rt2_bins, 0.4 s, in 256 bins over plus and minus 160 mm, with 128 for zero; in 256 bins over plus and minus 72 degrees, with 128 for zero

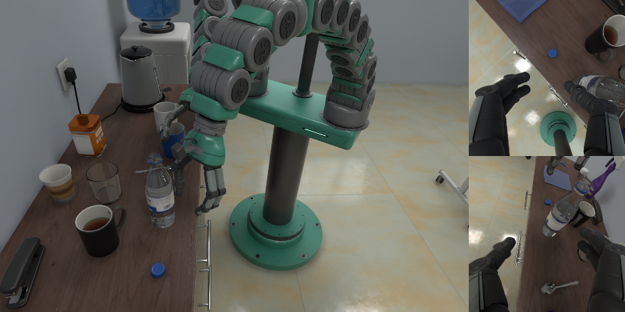R 670 -45 168, 74 27 -62, 57 -74 35, 100, tips 0 -59 145, 12 58 146, -12 58 146. L 833 96 178, 34 -6 -94, -16 -99 0, 54, tips 0 36 145, 12 -34 146, -12 -34 146. Camera 1179 397 635, -68 -40 -61, -53 85 4

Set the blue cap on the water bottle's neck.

0 147 134 103 163 126 96 52 128 128 128 128 128 128 128 128 128 175 112 91 128 125 127 145 128 128 128 128 128 128 128 128 128
